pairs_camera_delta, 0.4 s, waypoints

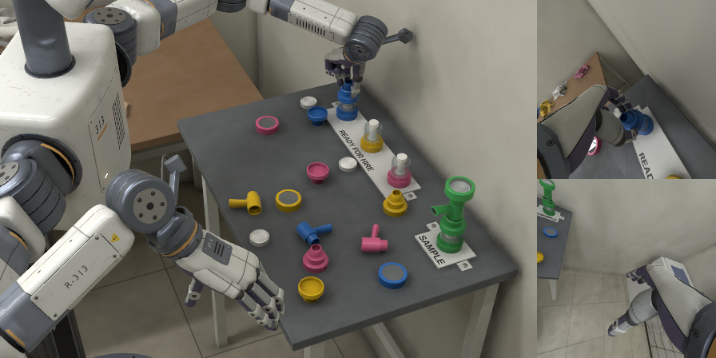R -49 172 1122, 1 75 66, 99 9 -11, 96, tips 15 -12 123, 21 106 124, 4 106 125, -13 107 122, -28 104 102. L 189 -218 1915, 1 75 66, 32 62 -71, 40, tips 15 -19 124, 24 -74 126, 6 -74 125, -10 -41 66, -22 -39 59. Base. Camera 1186, -1 -75 -66

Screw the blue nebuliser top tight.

R: position x=+0 y=+0 z=+0 | L: position x=+0 y=+2 z=+2 rotation rx=+0.0 ry=+0.4 rz=+0.4 grip=-14 thumb thumb_x=+0 thumb_y=-7 thumb_z=+0 index index_x=+0 index_y=+9 index_z=+0 middle middle_x=+0 middle_y=+6 middle_z=+0 ring ring_x=+0 ring_y=+0 ring_z=+0 little little_x=+0 little_y=+0 little_z=+0 | base forward=+0 left=+0 turn_left=+0.0
